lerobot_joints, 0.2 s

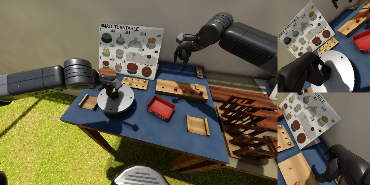R joints 107 37 -87 83 76 -67 33, 641 -153 151, 0 0 -100, 96 29 0, 48, tips 15 4 125, 15 89 125, 7 44 74, -10 40 66, -22 39 59. L joints 99 55 -84 130 61 -79 66, 457 161 90, -1 0 -100, -98 19 1, 13, tips 16 -28 124, 15 -67 126, 6 -45 63, -10 -42 56, -22 -41 51. Torso joints 187. Base. Head 6 40. Camera 156 9 466, 65 7 -76, 10 -100 -1
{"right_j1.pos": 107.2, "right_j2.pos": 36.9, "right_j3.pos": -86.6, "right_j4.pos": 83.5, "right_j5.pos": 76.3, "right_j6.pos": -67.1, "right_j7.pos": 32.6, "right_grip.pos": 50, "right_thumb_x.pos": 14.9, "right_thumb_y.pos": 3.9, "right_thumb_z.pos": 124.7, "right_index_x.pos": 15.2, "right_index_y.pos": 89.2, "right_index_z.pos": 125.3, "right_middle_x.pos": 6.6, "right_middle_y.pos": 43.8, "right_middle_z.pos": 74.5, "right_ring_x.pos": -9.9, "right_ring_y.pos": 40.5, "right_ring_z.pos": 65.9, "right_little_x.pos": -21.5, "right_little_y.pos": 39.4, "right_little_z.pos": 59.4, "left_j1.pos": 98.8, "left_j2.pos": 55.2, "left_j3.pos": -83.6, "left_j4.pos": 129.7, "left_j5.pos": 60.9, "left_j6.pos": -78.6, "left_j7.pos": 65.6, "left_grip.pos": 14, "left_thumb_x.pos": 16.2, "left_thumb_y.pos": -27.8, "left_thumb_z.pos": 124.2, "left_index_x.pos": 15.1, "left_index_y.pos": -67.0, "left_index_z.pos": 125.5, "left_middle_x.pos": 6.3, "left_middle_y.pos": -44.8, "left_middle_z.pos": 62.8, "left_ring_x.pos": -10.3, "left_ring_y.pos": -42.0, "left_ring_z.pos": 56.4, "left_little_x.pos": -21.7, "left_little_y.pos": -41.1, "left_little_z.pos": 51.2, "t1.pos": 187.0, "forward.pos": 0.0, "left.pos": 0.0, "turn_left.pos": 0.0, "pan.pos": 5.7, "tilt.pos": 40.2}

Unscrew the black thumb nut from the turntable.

{"right_j1.pos": 107.2, "right_j2.pos": 36.8, "right_j3.pos": -86.6, "right_j4.pos": 83.4, "right_j5.pos": 76.4, "right_j6.pos": -67.1, "right_j7.pos": 32.5, "right_grip.pos": 50, "right_thumb_x.pos": 15.2, "right_thumb_y.pos": 4.5, "right_thumb_z.pos": 124.6, "right_index_x.pos": 15.3, "right_index_y.pos": 89.1, "right_index_z.pos": 125.2, "right_middle_x.pos": 6.6, "right_middle_y.pos": 43.8, "right_middle_z.pos": 74.6, "right_ring_x.pos": -9.9, "right_ring_y.pos": 40.5, "right_ring_z.pos": 66.0, "right_little_x.pos": -21.3, "right_little_y.pos": 39.4, "right_little_z.pos": 59.1, "left_j1.pos": 99.6, "left_j2.pos": 44.0, "left_j3.pos": -84.6, "left_j4.pos": 128.3, "left_j5.pos": 57.5, "left_j6.pos": -102.2, "left_j7.pos": 99.2, "left_grip.pos": 0, "left_thumb_x.pos": 21.1, "left_thumb_y.pos": -61.2, "left_thumb_z.pos": 110.0, "left_index_x.pos": 21.2, "left_index_y.pos": -32.1, "left_index_z.pos": 109.6, "left_middle_x.pos": 6.3, "left_middle_y.pos": -44.9, "left_middle_z.pos": 62.9, "left_ring_x.pos": -10.6, "left_ring_y.pos": -42.2, "left_ring_z.pos": 56.2, "left_little_x.pos": -21.3, "left_little_y.pos": -41.2, "left_little_z.pos": 50.9, "t1.pos": 186.7, "forward.pos": -0.1, "left.pos": 0.0, "turn_left.pos": 0.0, "pan.pos": 5.7, "tilt.pos": 40.2}
